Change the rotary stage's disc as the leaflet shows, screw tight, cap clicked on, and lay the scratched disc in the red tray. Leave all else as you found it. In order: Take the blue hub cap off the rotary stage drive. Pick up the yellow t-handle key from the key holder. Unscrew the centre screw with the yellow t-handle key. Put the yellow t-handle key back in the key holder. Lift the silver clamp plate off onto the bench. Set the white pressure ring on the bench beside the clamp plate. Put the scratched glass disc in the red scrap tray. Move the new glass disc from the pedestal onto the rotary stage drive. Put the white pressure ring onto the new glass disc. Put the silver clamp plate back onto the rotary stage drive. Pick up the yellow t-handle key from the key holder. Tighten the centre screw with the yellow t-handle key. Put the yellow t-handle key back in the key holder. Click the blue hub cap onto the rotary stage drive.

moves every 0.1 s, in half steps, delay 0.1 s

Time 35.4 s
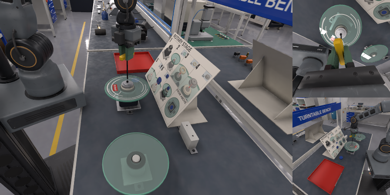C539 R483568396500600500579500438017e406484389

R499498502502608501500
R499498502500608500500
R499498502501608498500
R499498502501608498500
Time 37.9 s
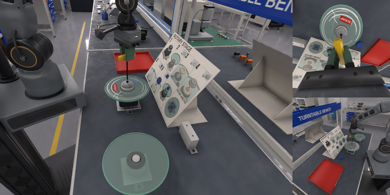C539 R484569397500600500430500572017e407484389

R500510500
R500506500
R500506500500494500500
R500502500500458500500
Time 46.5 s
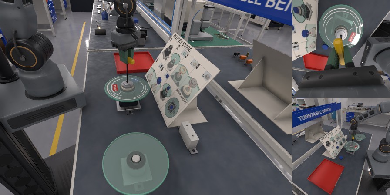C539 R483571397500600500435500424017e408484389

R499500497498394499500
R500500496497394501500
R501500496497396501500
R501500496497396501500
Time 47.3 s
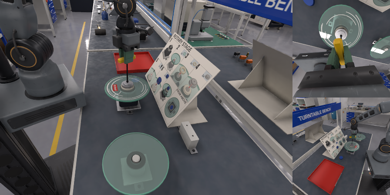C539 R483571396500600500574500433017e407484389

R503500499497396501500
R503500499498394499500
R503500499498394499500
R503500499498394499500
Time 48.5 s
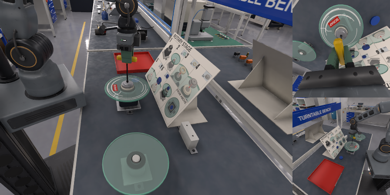C539 R484571397500600500516500599017e409484389

R501480498501534498500
R499486497500560500500
R499494497500590500500
R498498499500606500500
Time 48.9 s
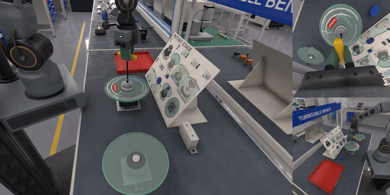C539 R484568397500600500544500590017e407484389

R498498499500608500500
R498498499500606500500
R499498497500606500500
R498498499503608499500
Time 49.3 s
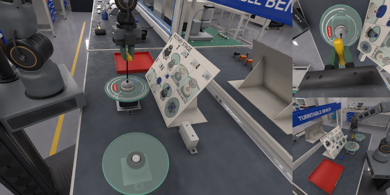C539 R484568396500600500595500532017e407484389

R498498499501608498500
R497498501500608500500
R497498501500608500500
R497498501502608501500
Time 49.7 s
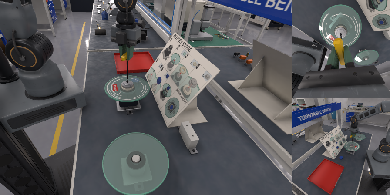C539 R483568396500600500589500455017e406484389

R497498501503608499500
R499498502501608498500
R499498502500608500500
R499498502500610500500
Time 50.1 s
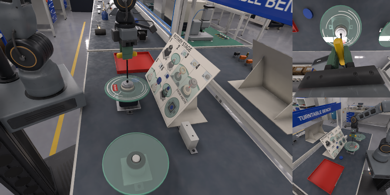C539 R483567396500600500531500405017e405484389

R499498502500608500500
R500498504500606500500
R501498503503608499500
R501498503503610499500
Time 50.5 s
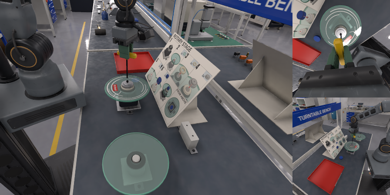C539 R483567397500600499453499412017e406484389

R502496501501608498500
R502496501500608500500
R502498501500608500500
R502498501500610500500
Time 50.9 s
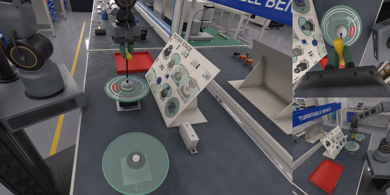C539 R483566397500600500404500472017e405484389

R504498501501608498500
R504498501501608498500
R503498499501602498500
R501498498500564500500
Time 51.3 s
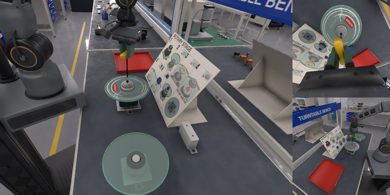C539 R484566398500600500413500549017e406484389

R500498500500524500500
R500500500
hold
hold
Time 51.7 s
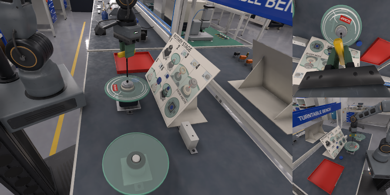C539 R484566397500600500430500572017e406484389

R500508500500496500500
R500518500500492500500
R500520500500490500500
R500518500500490500500
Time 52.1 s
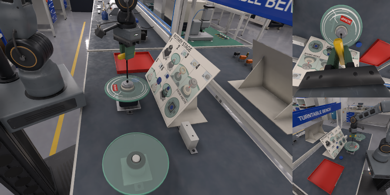C539 R484568397500600500428500569017e407484389

R500512500
R500508500
R500506500
R500506500500492500500
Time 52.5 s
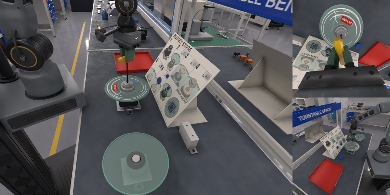C539 R484571397500600500425500567017e408484389

R500504500500458500500
R499502502500420500500
R497500501500400500500
R497500501500396500500
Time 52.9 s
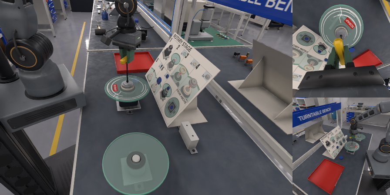C539 R484571397500600500406500533017e408484389

R498500499499396502500
R498500499499396502500
R498500499499398502500
R496500499500398500500
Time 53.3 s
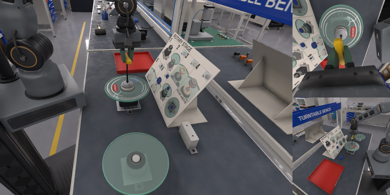C539 R483571397500600500409500458017e408484389

R497500497500398500500
R499500497499396502500
R499500497497396501500
R499500497497396501500
